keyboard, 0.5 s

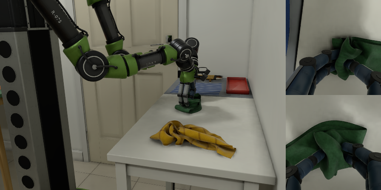R 181 323 1040, 0 100 0, -59 0 -81, 31, tips 0 -25 146, 12 23 147, -12 23 147. L 222 337 1182, 0 100 0, -12 0 -99, 0, tips 0 23 143, 12 6 143, -12 7 143. Base. Camera 1154, -1 27 96, 100 4 0

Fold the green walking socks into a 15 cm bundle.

R> a13 r61 s18 x1
